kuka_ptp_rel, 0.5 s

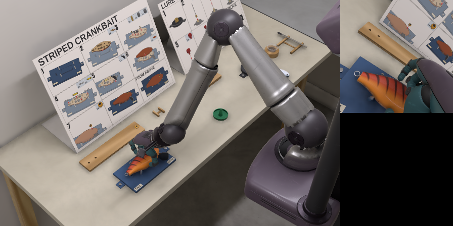R joints 3 56 32 113 57 -42 -46, 514 154 39, -1 2 -100, 99 -15 -1, 38, tips 15 11 116, 15 82 115, 6 44 63, -10 43 56, -22 41 52. Torso joints 788. Base. Camera -216 1012 1408, 41 -57 -71, -80 -59 1

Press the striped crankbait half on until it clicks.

PTP_REL {A1 0.05, A2 -1.00, A3 0.11, A4 0.35, A5 0.92, A6 0.38, A7 -0.58}
GRIP(38.4)
SET_thumb({thumb_x -0.6, thumb_y -1.1, thumb_z 0.1})
SET_index({index_x 0.0, index_y 0.9, index_z 0.0})
SET_middle({middle_x 0.0, middle_y -0.2, middle_z 9.0})
SET_ring({ring_x 0.1, ring_y -1.8, ring_z 7.6})
SET_little({little_x -0.5, little_y -1.0, little_z 5.2})
